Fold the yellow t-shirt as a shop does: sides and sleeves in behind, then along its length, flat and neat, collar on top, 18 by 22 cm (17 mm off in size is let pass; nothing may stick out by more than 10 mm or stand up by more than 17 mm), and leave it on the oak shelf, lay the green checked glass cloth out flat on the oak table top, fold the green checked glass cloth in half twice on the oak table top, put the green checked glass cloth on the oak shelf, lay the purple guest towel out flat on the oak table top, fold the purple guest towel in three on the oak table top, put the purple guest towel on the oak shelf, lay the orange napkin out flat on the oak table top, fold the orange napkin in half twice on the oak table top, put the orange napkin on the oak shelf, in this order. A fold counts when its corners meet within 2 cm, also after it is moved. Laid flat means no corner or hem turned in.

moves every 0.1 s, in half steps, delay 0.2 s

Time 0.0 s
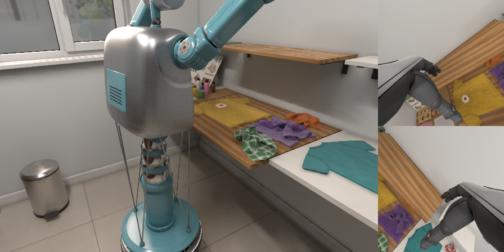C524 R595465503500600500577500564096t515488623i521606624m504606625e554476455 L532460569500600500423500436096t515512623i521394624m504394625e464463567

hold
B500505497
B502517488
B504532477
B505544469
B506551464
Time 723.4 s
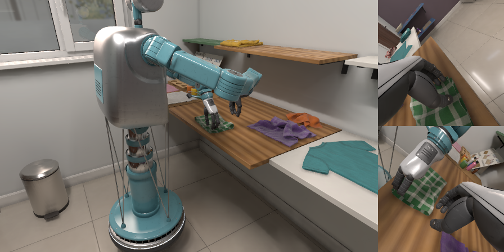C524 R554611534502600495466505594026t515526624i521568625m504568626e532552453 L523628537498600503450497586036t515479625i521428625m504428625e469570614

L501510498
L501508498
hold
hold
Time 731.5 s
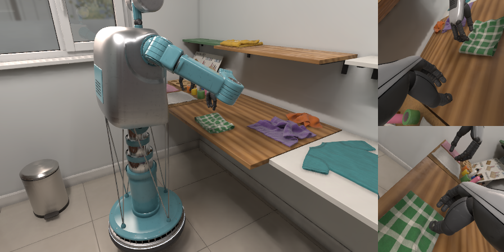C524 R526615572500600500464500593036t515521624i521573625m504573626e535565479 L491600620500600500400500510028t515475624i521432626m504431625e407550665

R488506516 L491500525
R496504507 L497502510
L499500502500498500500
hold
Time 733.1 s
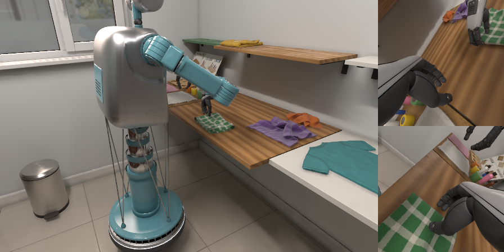C524 R521628578502600494463506593040t515520624i521575625m504575626e532570489 L486600630500600500400500500028t515475624i521432626m504431625e398545666

R500514500
R500508500
hold
hold
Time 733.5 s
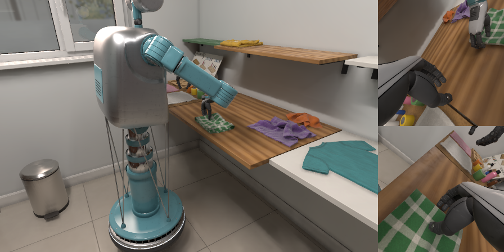C524 R521632578502600494463507593040t515520624i521575625m504575626e531572489 L486600630500600500400500500028t515475624i521432626m504431625e398545666

hold
R502502497t501505500i500496500m500495500
R501502494
R502502492i500496500m500495500
R504502493t500504500i500496500m500495500
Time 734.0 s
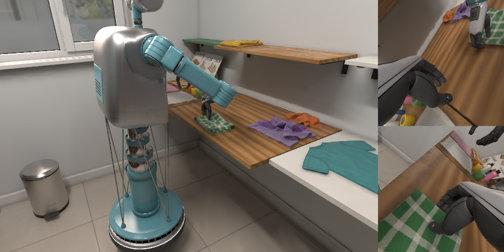C524 R521632578502600494463506593036t515522624i521573625m504572625e531572489 L486600630500600500400500500028t515475624i521432626m504431625e398545666

R504502493i500496500m500495500
R503502490t500503500i500496500m500495500
R503500490t500503500i500496500m500495500
R504500493t500504500i500496500m500495500
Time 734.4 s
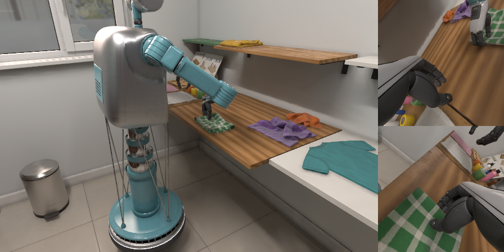C524 R521632576502600494463507593026t515526624i521568625m504566625e531572488 L486600630500600500400500500028t515475624i521432626m504431625e398545666

R503502495i500496500m500494500
R502502492t500504500i500495500m500494499
R502500492t500504500i500495500m500494499
R504500493t500505500i500495500m500494499
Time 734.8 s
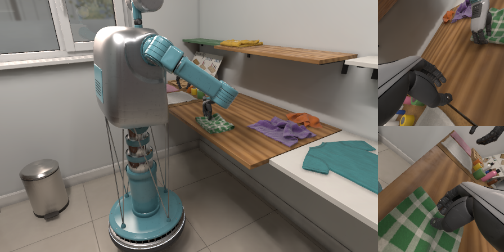C524 R522632575502600494463507593019t515529624i521564625m504561626e531571486 L486600630500600500400500500028t515475624i521432626m504431625e398545666

R503502495t500505500i500495500m500494500
R501502498t500506500i500494500m500495500
Rt500506500i500493500m500494500
Ri500493499m500493499
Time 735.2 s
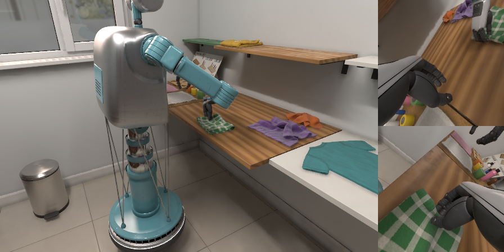C524 R523632574502600494463507593011t515532625i521560626m504556626e531571485 L486600630500600500400500500028t515475624i521432626m504431625e398545666

Rt500502499i500492499m500492499
Ri500492498
Ri500492498
Rt501513497i499493497m501496497
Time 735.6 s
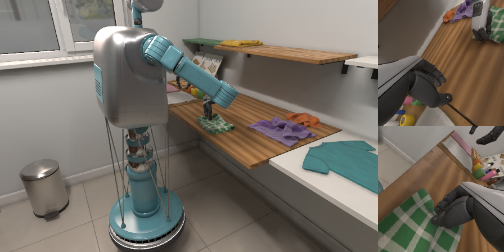C524 R523632574502600494463507593005t515532625i521554626m504551627e531571485 L486600630500600500400500500028t515475624i521432626m504431625e398545666

Rt503527491i498486494m501492495
Rt505539482i497479488m501488492
Rt506540479i498476486m501485491
Rm501485491
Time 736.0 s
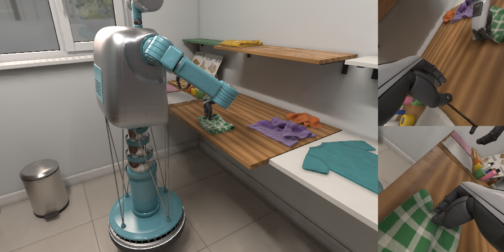C524 R523632574502600494463507593000t515535625i521551625m504549626e531571485 L486600630500600500400500500028t515475624i521432626m504431625e398545666

hold
hold
R500500500
R501496498t505540479i498475486
R502486497
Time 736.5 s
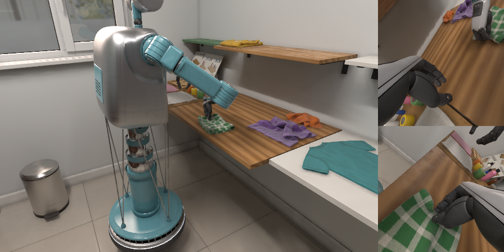C524 R523632574502600494463507593000t515536625i521551625m504550626e531571485 L486600630500600500400500500028t515475624i521432626m504431625e398545666

R500478496
R501470494503500499500
R503464490504500500500
R505464487505500503500
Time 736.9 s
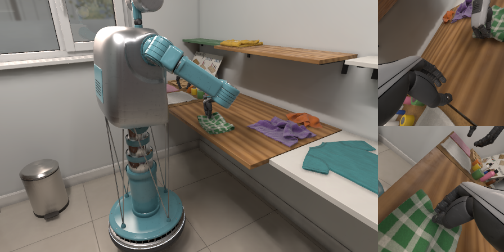C524 R523629573502600494463507593000t515536625i521551625m504550626e532570484 L486600630500600500400500500028t515475624i521432626m504431625e398545666

R506466485505500503500
R508470486505500503500
R504474489505500503500
R501482494
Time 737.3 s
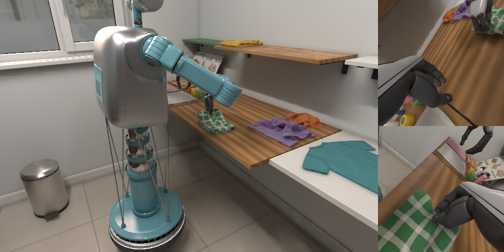C524 R524621570501600498464502593000t515536625i521551625m504550626e533567479 L486600630500600500400500500028t515475624i521432626m504431625e398545666

R502492497
hold
hold
R500500500
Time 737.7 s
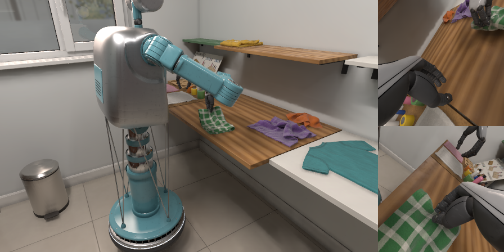C524 R524618569500600500464500593000t515536625i521551625m504550626e534566476 L486600630500600500400500500028t515475624i521432626m504431625e398545666

R500498500
R501494498
R501490498
R503478495
R506466494
R508456491
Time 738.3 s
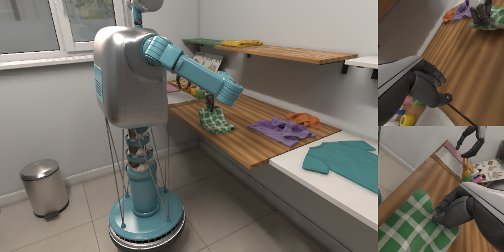C524 R525617568500600500464500593000t515536625i521551625m504550626e534565476 L486600630500600500400500500028t515475624i521432626m504431625e398545666

R509450489
R510446490e513470489
R510446490e513470489
R511448488e510472490
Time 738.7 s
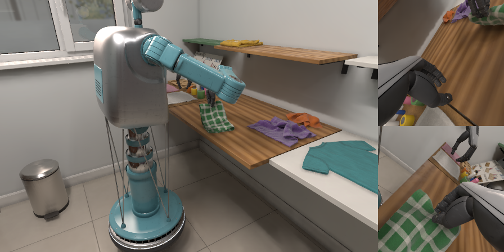C524 R526608567500600500464500593000t515536625i521551625m504550626e536561474 L486600630500600500400500500028t515475624i521432626m504431625e398545666

R511448488
R513448489
R514450492500502500500
R514452496500508500500
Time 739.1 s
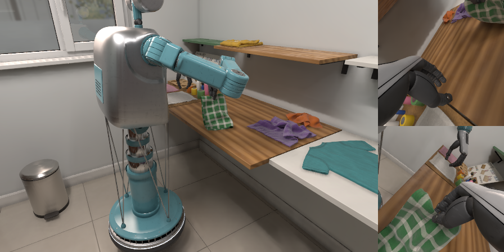C524 R528597564500600500464500593000t515536625i521551625m504550626e538555472 L486600630500600500400500500028t515475624i521432626m504431625e398545666

R513454498500514500500
R512456502500518500500
R509460508500522500500
R508462509500526500500
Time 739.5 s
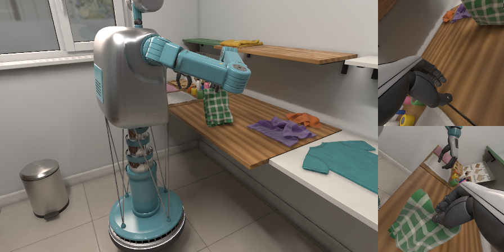C524 R531586563500600500469500595000t515536625i521551625m504550626e539551471 L486600630500600500400500500028t515475624i521432626m504431625e398545666

R508462509500526500500
R509464508500522500500
R508472507500518500500
R504480505500512500500
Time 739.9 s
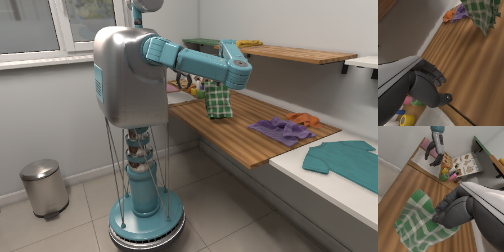C524 R533578565500600500486500599000t514536625i521551625m504550627e541547472 L486600630500600500400500500028t515475624i521432626m504431625e398545666

R502488504500508500500
hold
hold
hold
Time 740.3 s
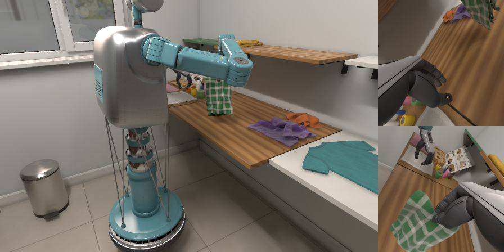C524 R534573566500600500496500600000t514536625i521551625m504550627e542545473 L486600630500600500400500500028t515475624i521432626m504431625e398545666

hold
hold
hold
hold
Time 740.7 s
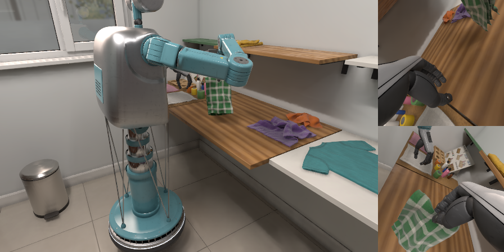C524 R535573566500600500497500600000t514536625i521551625m504550627e542545473 L486600630500600500400500500028t515475624i521432626m504431625e398545666

hold
hold
hold
hold
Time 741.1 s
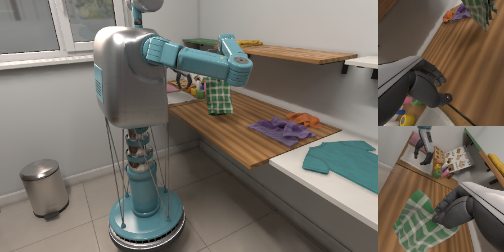C524 R535573566500600500497500600000t514536625i521551625m504550627e542545473 L486600630500600500400500500028t515475624i521432626m504431625e398545666

hold
hold
hold
hold
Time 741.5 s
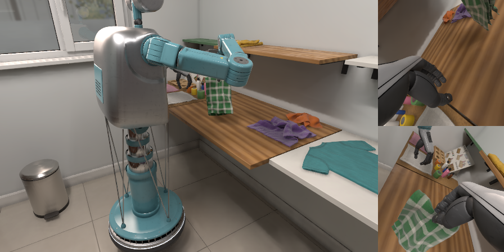C524 R535573566500600500497500600000t514536625i521551625m504550627e542545473 L486600630500600500400500500028t515475624i521432626m504431625e398545666

hold
hold
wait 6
R502496501500502500500
R502492504500506500500
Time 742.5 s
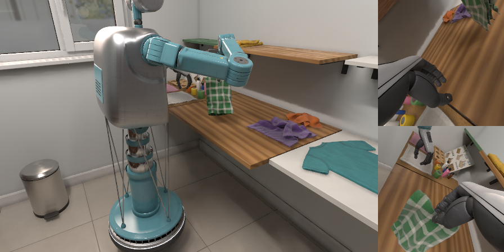C524 R535573566500600500497500600000t514536625i521551625m504550627e542545473 L486600630500600500400500500028t515475624i521432626m504431625e398545666

R505484507502512501500
R506476510503518499500
R507468511501522498500
R508464514501526498500
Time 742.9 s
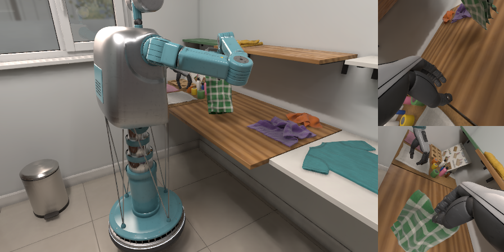C524 R535571567500600500503500600000t514536625i521551625m504550627e542544474 L486600630500600500400500500028t515475624i521432626m504431625e398545666

R510462515503526499500
R512462516503526499500
R512462516502526501500
R509462517502528501500e507470525
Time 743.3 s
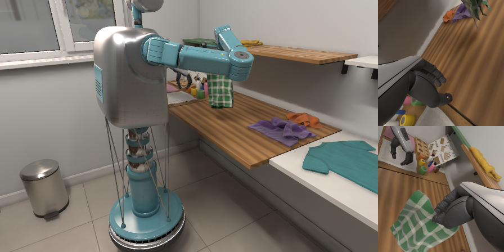C524 R537563570501600502521498598000t514536624i521551625m504550627e543541477 L486600630500600500400500500028t515475624i521432626m504431625e398545666

R510462515501528498500
R510462515501526498500
R508462514503526499500
R505460515503526499500
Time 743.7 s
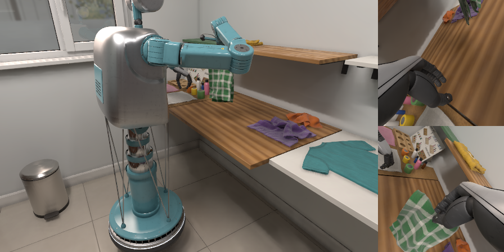C524 R540555573501600503541497591000t514536624i521551625m504550627e545535483 L486600630500600500400500500028t515475624i521432626m504431625e398545666

R504456514501526498500
R504452514502526497500
R502452513502526497500
R502452513502526497500
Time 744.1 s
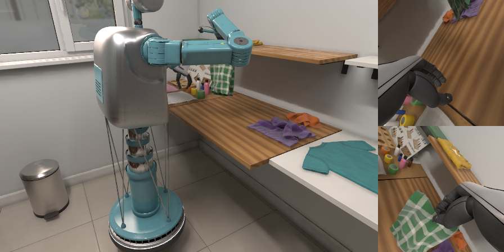C524 R541546576503600504558495582000t514536624i521551625m504550627e545529489 L486600630500600500400500500028t515475624i521432626m504431625e398545666

R502452513502526497500
R502452513504526498500
R501452514504528498500e490448526
R502452513502526497500e485434522
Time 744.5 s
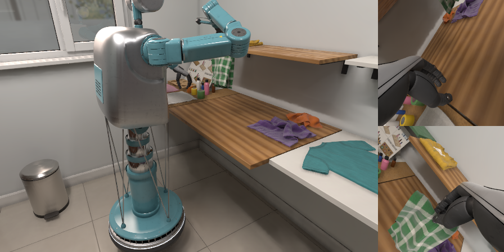C524 R541535579506600505572493569000t513536624i521551625m504550627e544522497 L486600630500600500400500500028t515475624i521432626m504431625e398545666

R500456512502524497500e485438519
R501464510501520498500e484448512
R501476505501514498500e488462505
R501488503501508498500e492476502
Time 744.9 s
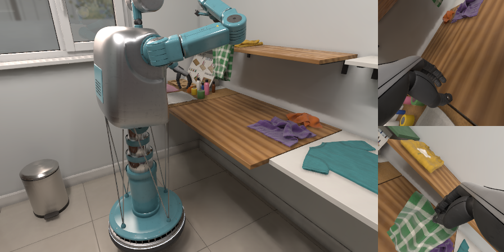C524 R542526582509599505584490554000t513537624i521550625m504550627e541510502 L486600630500600500400500500028t515475624i521432626m504431625e398545666

R501494503e495486501
hold
hold
hold
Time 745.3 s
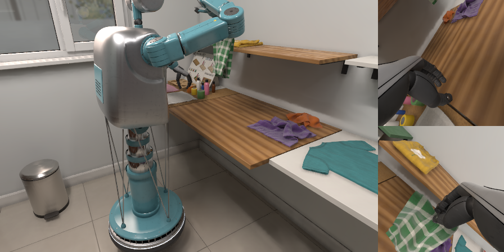C524 R542523583510599505586489549000t513537624i521550625m504550627e539504503 L486600630500600500400500500028t515475624i521432626m504431625e398545666

hold
hold
hold
hold
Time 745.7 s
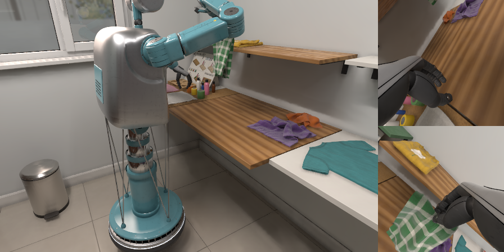C524 R542523583510599505586489550000t513537624i521550625m504550627e539503503 L486600630500600500400500500028t515475624i521432626m504431625e398545666

hold
R500496500 L500496500
R498486499e500500504 L500486500e498492496
R498472499e500496509 L500474500e495484493
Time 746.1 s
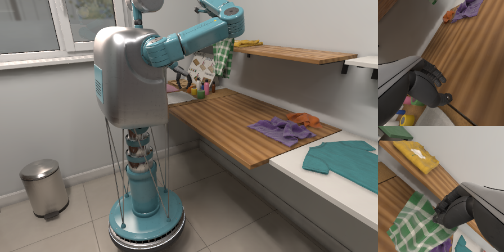C524 R542523583510599505586489550000t513537624i521550625m504550627e539504503 L486600630500600500400500500028t515475624i521432626m504431625e398545666

R498460499e495486509 L500462500e493476492
R498454499e493476508 L498454499e495470493
R500444500e491470511 L500444500e495466493
R500446500e491468508 L500446500e495464493
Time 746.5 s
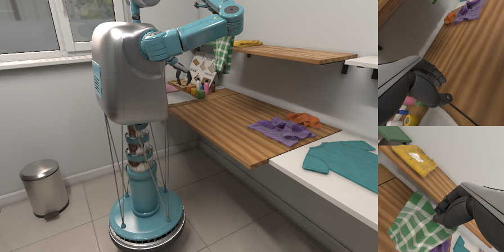C524 R542516582510599505586489550000t513537624i521550625m504550627e539502504 L486594630500600500400500500028t515475624i521432626m504431625e397542664

R500450500e493466505 L500452500e497464494
R500460500e494470503 L500460500e497466494
R500462500e494470503 L500460500e497466494
R500458500e494468503 L500456500e497464494
